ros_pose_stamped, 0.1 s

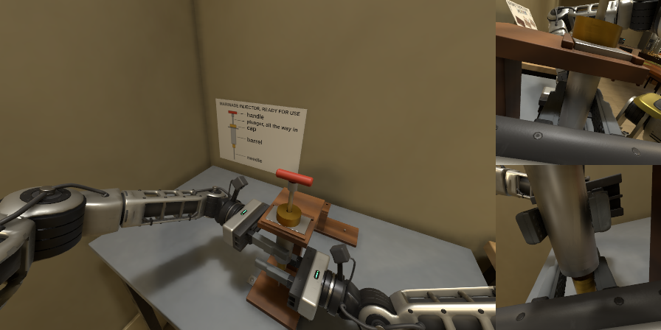R 401 -41 131, 53 85 0, 85 -53 0, 30. L 383 -80 190, -60 -80 0, -80 60 1, 34. Base. Camera 131 -1 506, 88 -1 -48, -1 -100 0
right_pose: {position: {x: 0.4009, y: -0.0409, z: 0.1305}, orientation: {x: -0.619, y: -0.343, z: -0.619, w: 0.343}}
right_gripper: {position: 0.0304}
left_pose: {position: {x: 0.3826, y: -0.0798, z: 0.1904}, orientation: {x: 0.317, y: -0.632, z: 0.312, w: 0.635}}
left_gripper: {position: 0.0336}
base: {forward: 0.0000, left: 0.0000, turn_left: 0.000}

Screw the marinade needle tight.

right_pose: {position: {x: 0.4135, y: -0.0506, z: 0.1305}, orientation: {x: -0.628, y: -0.326, z: -0.627, w: 0.326}}
right_gripper: {position: 0.0302}
left_pose: {position: {x: 0.3834, y: -0.0800, z: 0.1902}, orientation: {x: 0.316, y: -0.632, z: 0.314, w: 0.634}}
left_gripper: {position: 0.0277}
base: {forward: -0.0002, left: 0.0000, turn_left: 0.000}
